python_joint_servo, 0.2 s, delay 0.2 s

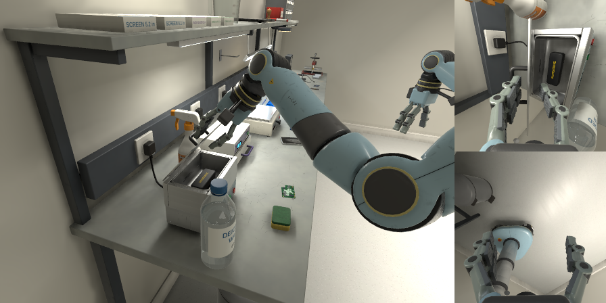R joints 30 0 86 0 -115 0, 516 -241 969, 0 0 -100, 0 -100 0, 104. L joints 25 27 88 2 -85 -51, 580 509 1027, 44 42 -80, -57 -55 -61, 32. Torso joints 573. Camera 28 723 1308, 79 -39 -47, -42 -91 4
right.servo_j([0.516, 0.000, 1.503, -0.001, -2.011, 0.000])
right.gripper.move(0.104)
left.servo_j([0.439, 0.466, 1.544, 0.032, -1.480, -0.886])
left.gripper.move(0.032)
torso.move(0.573)

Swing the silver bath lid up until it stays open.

right.servo_j([0.516, 0.000, 1.503, 0.000, -2.011, 0.000])
left.servo_j([0.599, 0.487, 1.372, 0.033, -1.432, -0.964])
